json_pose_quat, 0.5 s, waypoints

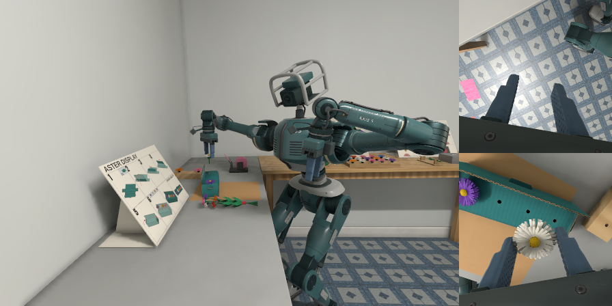R 370 -318 177, 1 -2 -100, 2 -100 2, 48. L 351 315 203, 2 -15 -99, -98 -21 1, 40. Base. Camera 950 745 416, -55 -82 -19, -83 56 -4
{"right": {"position": [0.370, -0.318, 0.177], "rotation": [0.009, 1.000, 0.010, 0.005], "gripper": 0.048}, "left": {"position": [0.351, 0.315, 0.203], "rotation": [0.051, 0.777, -0.625, 0.054], "gripper": 0.040}, "base": [0.000, 0.000, 0.000]}

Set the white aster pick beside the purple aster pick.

{"right": {"position": [0.403, -0.254, 0.138], "rotation": [0.004, 0.990, 0.143, 0.006], "gripper": 0.045}, "left": {"position": [0.351, 0.315, 0.202], "rotation": [0.052, 0.777, -0.625, 0.054]}}
